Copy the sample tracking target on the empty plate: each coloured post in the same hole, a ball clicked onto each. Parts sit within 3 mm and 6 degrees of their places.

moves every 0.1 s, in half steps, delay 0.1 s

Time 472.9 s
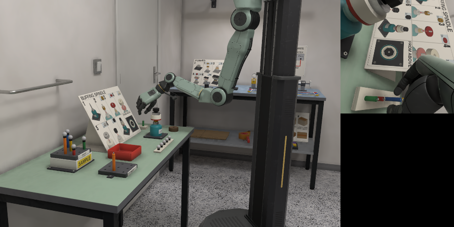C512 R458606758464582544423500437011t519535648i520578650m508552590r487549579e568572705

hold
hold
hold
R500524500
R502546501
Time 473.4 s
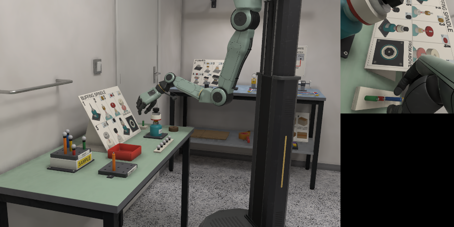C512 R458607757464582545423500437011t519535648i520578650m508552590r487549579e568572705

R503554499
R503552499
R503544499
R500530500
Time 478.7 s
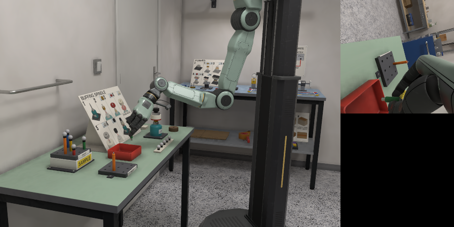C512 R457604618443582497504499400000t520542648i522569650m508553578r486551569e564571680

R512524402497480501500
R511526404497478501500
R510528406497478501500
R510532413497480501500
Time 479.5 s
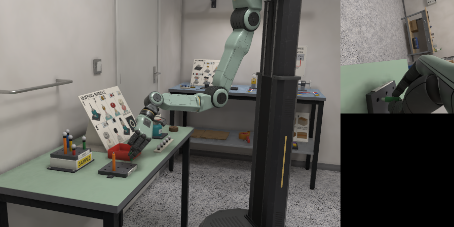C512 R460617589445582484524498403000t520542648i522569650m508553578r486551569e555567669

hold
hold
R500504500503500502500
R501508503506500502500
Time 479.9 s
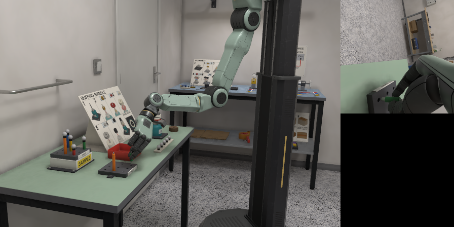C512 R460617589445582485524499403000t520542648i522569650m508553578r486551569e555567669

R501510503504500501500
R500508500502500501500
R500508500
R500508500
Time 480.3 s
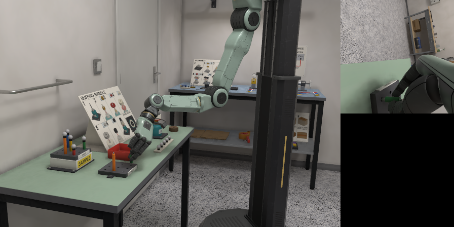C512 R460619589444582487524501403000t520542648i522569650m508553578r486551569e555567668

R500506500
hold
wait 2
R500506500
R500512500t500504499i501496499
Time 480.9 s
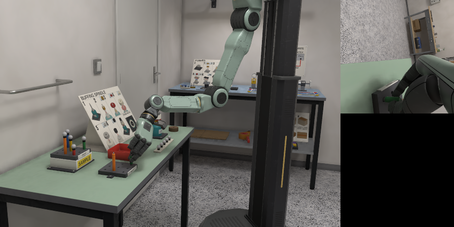C512 R460620589444582487524501403000t520542648i522569650m508553578r486551569e555567668

Rt500501500i500499500
R499502502t500499500i500501500
hold
Rt501499500i500501500
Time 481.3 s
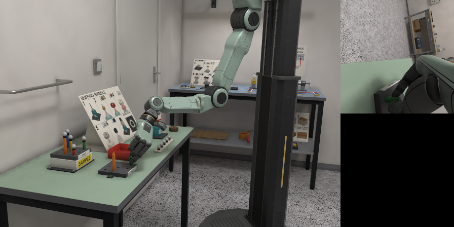C512 R460621589444582487525501403002t519541648i522570650m508553578r486551569e555567668

Ri500501500
Rt500497500i499503500
Rt500497500i499503500
Ri500504500m500500502r500499502
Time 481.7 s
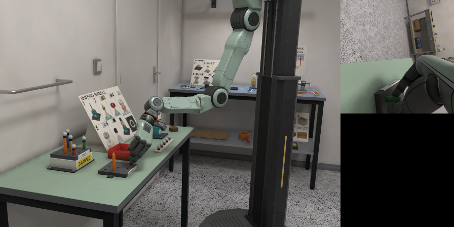C512 R460621590444582487524501403006t520538648i521573650m508553578r486551569e555567668

Ri500503500m500498504r500498506
Rt500499500m500498505r500499507
Rm500498505r500499507
Rm500499504
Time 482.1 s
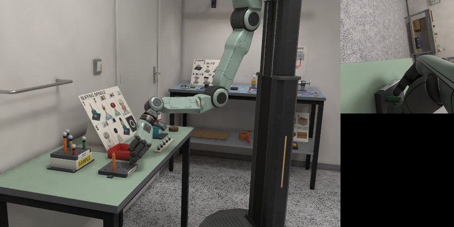C512 R460621590444582487524501403007t520537648i521575650m509551584r487549576e555567668

Rm500500503r500499503
Rm499500503
R500496500t500498500i499502500m499501502r500500501
R501478503m500501502
R501458510500502500500t500498500
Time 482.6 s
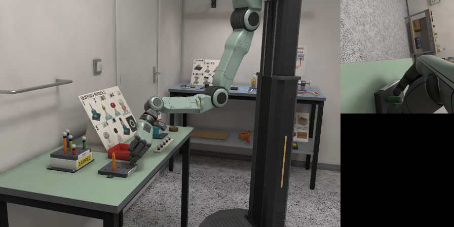C512 R460621590444582487525501403009t519536648i521577650m508551588r487548579e555567669

R497454541500508500500m500501502
R495460573500514500500
R492468591500516500500
R491472597500516500500
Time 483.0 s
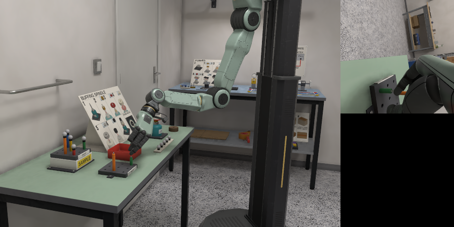C512 R460611601443582490518500402011t519535648i520578650m508552590r487548580e560570674

R490474599501516498500
R491476597501516498500
R490476599500518500500
R491476600503518499500
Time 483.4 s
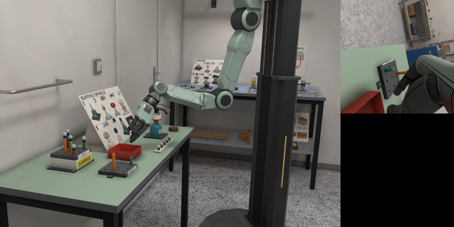C512 R458605626443582497504500400011t519535648i520578650m508552590r487548580e566572681

R491476600503516499500
R491478600501514498500
R491480600500514500500
R493482601502516501500
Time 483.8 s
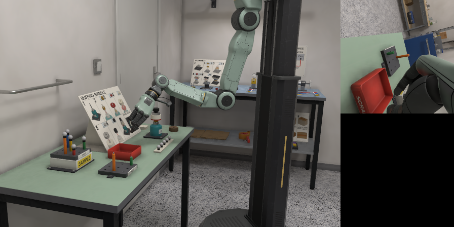C512 R456600645443582503494500400011t519535648i520578650m508552590r487548580e569573686

R493482601503516499500
R491482600501514498500
R491482600501514498500
R492484603503516499500
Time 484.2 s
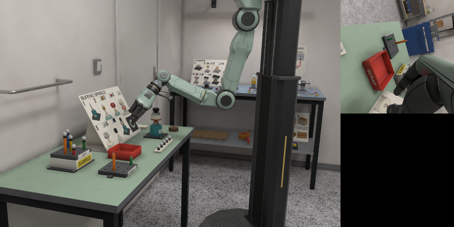C512 R455595670444582510482500402011t519535648i520578650m508552590r487548580e569573690

R494486604503514499500
R495488602501514498500
R495490602500514500500
R497492602502514501500
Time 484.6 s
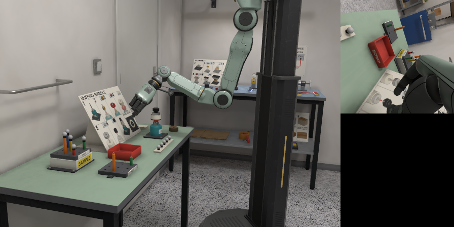C512 R454593690446583515473500404011t519535648i520578650m508552590r487548580e568573695

R497492602503516499500
R499496603501516498500
R499500603501516498500
R497502602502516501500
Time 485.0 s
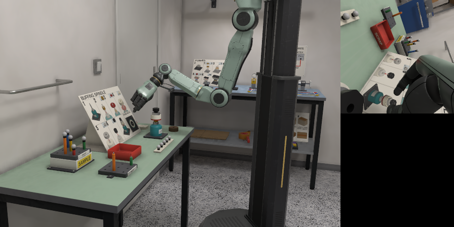C512 R454592716448583521461500408011t519535648i520578650m508552590r487548580e565571700

R495506602502518501500
R493512601503518499500
R490516599503520499500
R486524597500522500500
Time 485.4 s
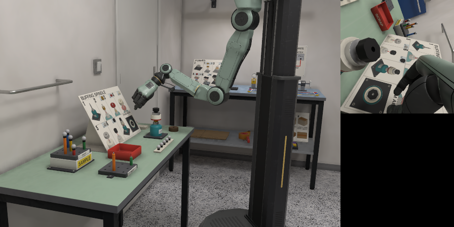C512 R453594739451582529449500414011t519535648i520578650m508552590r487548580e562570707

R480534592502522501500
R480544585502520501500
R482546567502518501500
R485542548502514501500
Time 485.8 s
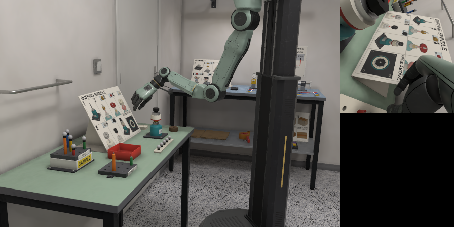C512 R450602756455583535438500421011t519535648i520578650m508552590r487548580e558567713

R493526524
hold
R499500497
hold
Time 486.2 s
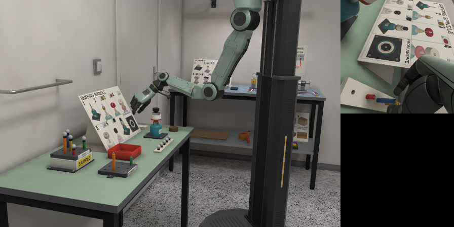C512 R448606761457582537435500424011t519535648i520578650m508552590r487548580e558567714

hold
hold
R499524497
R498548496
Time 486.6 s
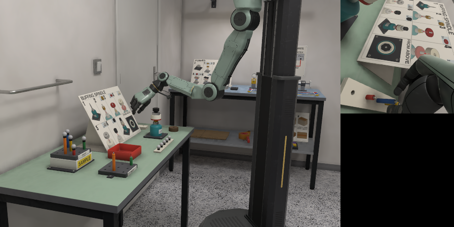C512 R448610761457582537435500424011t519535648i520578650m508552590r487548580e558567714

R498560496
R498560499
R500548500
R500530500
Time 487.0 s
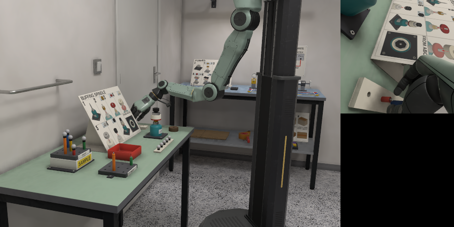C512 R448621761457582537435500424011t519535648i520578650m508552590r487548580e558567713

R501514498
R503506499
hold
R500500500t500501500i500498500
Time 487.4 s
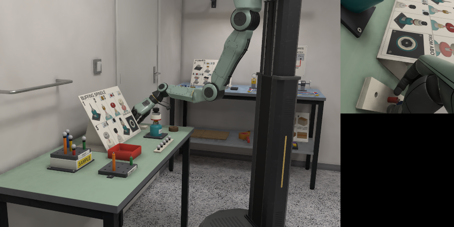C512 R448623761456582537435500424011t519535648i520578650m508552590r487548580e558567713

Rt500504500i501495500
Ri501494500
Rt500504500i501494500
Rt500504500i500495500
Ri500495500
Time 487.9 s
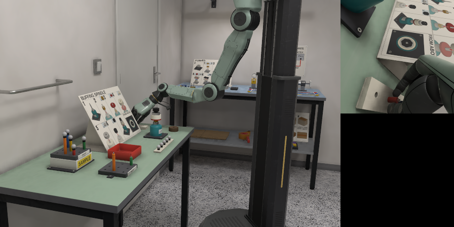C512 R448623760457582537435500424002t520540648i522570650m508552590r487548580e558567713

Rt500504500i501494500
Rt500501500i500497499
Rt501505499i501494498m500500497r500500498
Rt501506498i501494497m500499496r500500496
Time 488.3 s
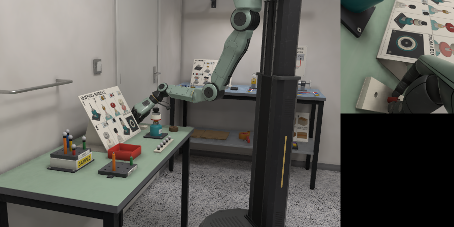C512 R448623760457582537435500424001t519540649i522568650m508552589r487548579e558567713

Rt501508498i501493498
Rm500500496r500500496
Rm500500496r500500497
Rm500500496r500500497
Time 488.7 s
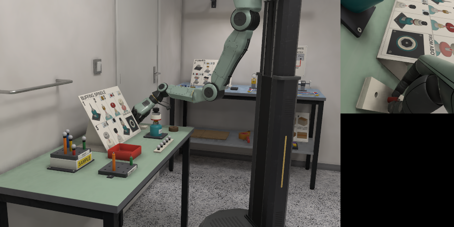C512 R448623761457582537435500424000t520541649i522568650m508552584r487548575e558567713

Rm500500496r500501497
R500498500
R500490500
R500480500m500501498r500501498
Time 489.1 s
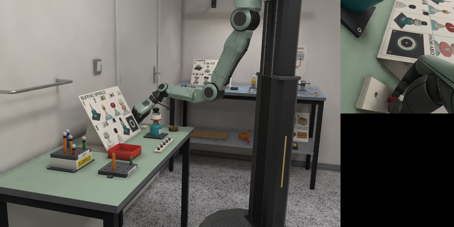C512 R448622761456582537435500424000t520541649i522568651m508552580r487549571e558567713

R500462500
R501442498
R504420486500496500500
R509410472498490499500
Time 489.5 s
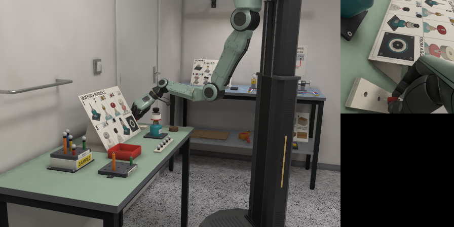C512 R448612760456582537435500424000t519541649i522568651m508553579r487550570e558567713

R515422448498482499500
R520440427497478501500
R518462408497476501500
R513480398496476499500
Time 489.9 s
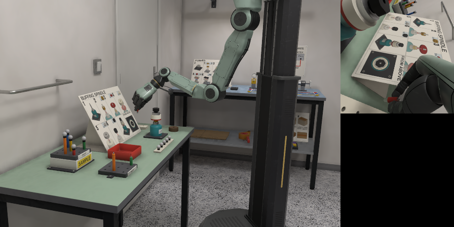C512 R452596747451582530446499416000t519541649i522568650m508553579r487550569e561569709

R508490395496478499500
R504494392498480499500
R501496393498482499500
R501498393497484501500
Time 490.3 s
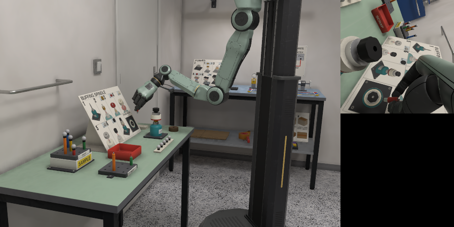C512 R453594723448583521460498408000t519541649i522568651m508553579r487550569e564571702

R500498395497484501500
R501500393497484501500
R499500394497484501500
R500502395497486501500
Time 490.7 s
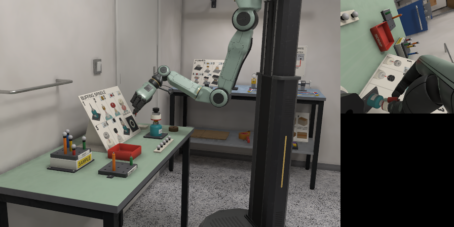C512 R453594699446583514471497404000t519541649i522568651m508553579r487550569e566572696

R503504394499486502500
R503504394497486501500
R503504394497486501500
R503506394497486501500
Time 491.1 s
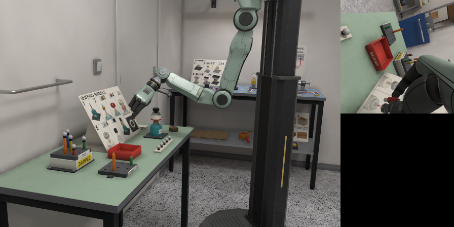C512 R453595672444583508482497402000t519541649i522568651m508553579r487550569e567573691

R503508394497486501500
R503508394497484501500
R502508396499484502500
R505510395497486501500
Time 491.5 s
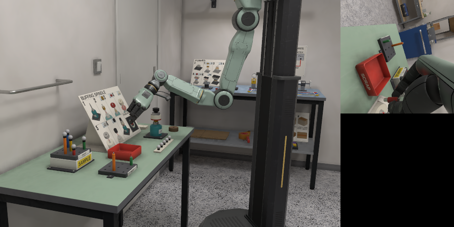C512 R453597649444583501493497400000t519541649i522568651m508553579r487550569e566572686

R505510395497486501500
R505512395497486501500
R502514396497486501500
R502516396497486501500
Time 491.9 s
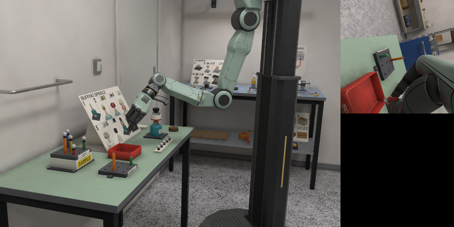C512 R454599628444583496501496400000t519541649i522568651m508553579r487550569e562571681

R505516395497484501500
R504518397497484501500
R501520397497484501500
R501522397496484499500
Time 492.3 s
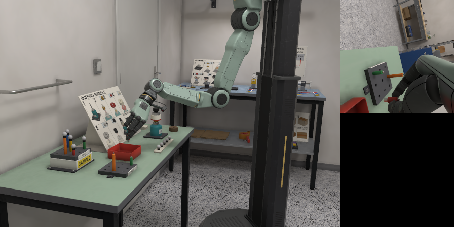C512 R455603604445583489512495401000t519541649i522568651m508553579r487550569e555568673

R499526396496482499500
R497528400497482501500
R496534404497482501500
R497540414497482501500
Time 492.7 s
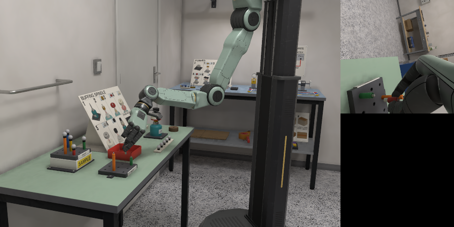C512 R455609581447582481525494403000t519541649i522568651m508553579r487550569e546562663

R497542443497488501500
R499540473498494499500
R500526493
hold
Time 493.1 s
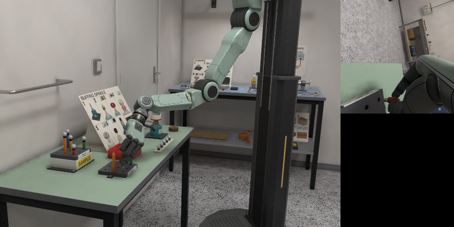C512 R454619570449583476532493406000t519541649i522568651m508553579r487550569e541557657

hold
hold
hold
R498500499
hold
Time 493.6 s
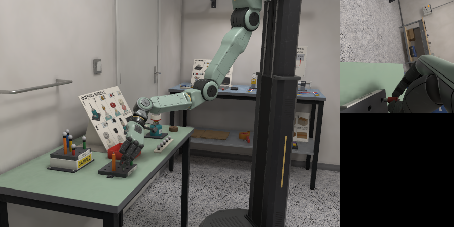C512 R454618570449583476532493406000t519541649i522568651m508553579r487550569e541557657

R498498499
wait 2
Rt502507498r500501500
R501502503
R501506503
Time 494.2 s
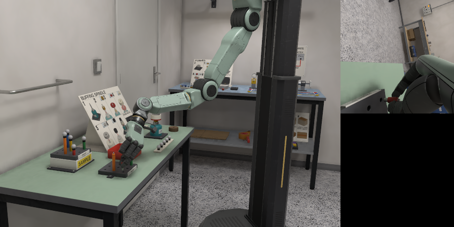C512 R454619570449583476532493406000t520542649i522568651m508553579r487551569e541557657

R501508503
R502508501
R502510501
R500510500
